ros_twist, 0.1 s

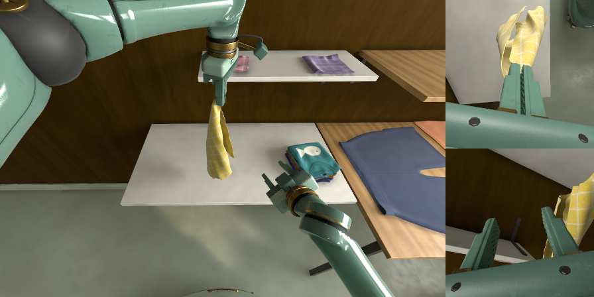R 425 -152 1007, 88 19 -43, -41 77 -50, 51. L 545 6 1173, 2 3 -100, -94 34 -1, 2. Base. Head 0 48. Camera 122 0 1444, 67 0 -74, 0 -100 0

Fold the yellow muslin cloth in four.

right_twist: {linear: {x: 0.000, y: 0.000, z: 0.000}, angular: {x: 0.00, y: 0.00, z: 0.00}}
right_gripper: {position: 0.051}
left_twist: {linear: {x: 0.000, y: 0.000, z: 0.000}, angular: {x: 0.00, y: 0.00, z: 0.00}}
left_gripper: {position: 0.000}
cmd_vel: {linear: {x: 0.000, y: 0.000}, angular: {z: 0.00}}
head: {pan: 0.00, tilt: 0.00}
